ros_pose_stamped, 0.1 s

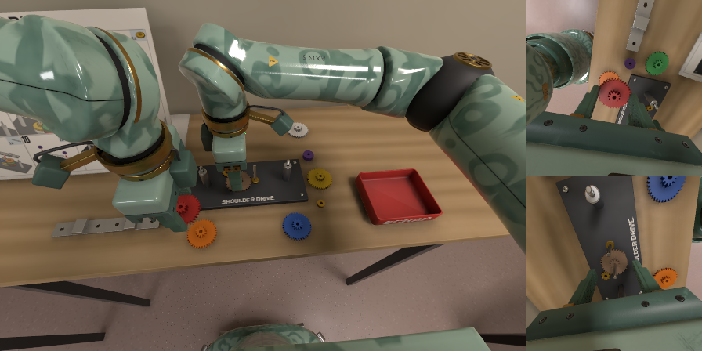R 460 26 55, 0 0 -100, -100 0 0, 63. L 363 110 100, 1 0 -100, 100 1 1, 52. Base. Camera 202 -6 402, 57 -5 -82, -9 -100 0
right_pose: {position: {x: 0.4601, y: 0.0260, z: 0.0553}, orientation: {x: 0.707, y: -0.707, z: -0.002, w: 0.001}}
right_gripper: {position: 0.0629}
left_pose: {position: {x: 0.3632, y: 0.1100, z: 0.0996}, orientation: {x: 0.703, y: 0.711, z: 0.002, w: 0.003}}
left_gripper: {position: 0.0519}
base: {forward: 0.0000, left: 0.0000, turn_left: 0.000}

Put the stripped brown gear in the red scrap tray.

right_pose: {position: {x: 0.4595, y: 0.0261, z: 0.0321}, orientation: {x: 0.707, y: -0.707, z: -0.001, w: 0.000}}
left_pose: {position: {x: 0.3632, y: 0.1099, z: 0.0998}, orientation: {x: 0.703, y: 0.711, z: 0.002, w: 0.003}}
left_gripper: {position: 0.0429}
base: {forward: 0.0000, left: -0.0001, turn_left: 0.000}
